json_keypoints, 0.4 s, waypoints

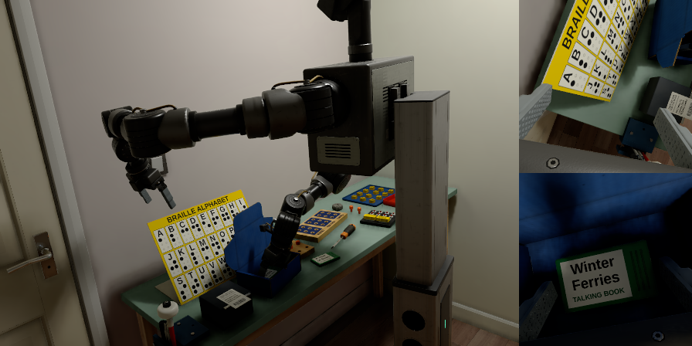R 378 75 33, 43 1 -90, 2 -100 0, 110. L 597 316 349, -2 -38 -93, -100 5 0, 110. Base. Camera -408 1110 751, 58 -77 -27, -81 -58 -10
{"right": {"points": [326.6, 74.3, 141.8, 376.2, 140.4, 33.2, 379.1, 10.4, 33.2]}, "left": {"points": [599.4, 361.4, 459.7, 532.1, 319.8, 348.5, 661.9, 312.7, 348.7]}, "base": [0.0, 0.0, 0.000]}

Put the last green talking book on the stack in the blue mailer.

{"right": {"points": [303.6, 69.2, 202.2, 354.2, 134.5, 93.6, 354.9, 4.6, 93.5]}, "left": {"points": [599.3, 361.4, 459.9, 532.1, 319.8, 348.6, 661.9, 312.7, 348.8]}}
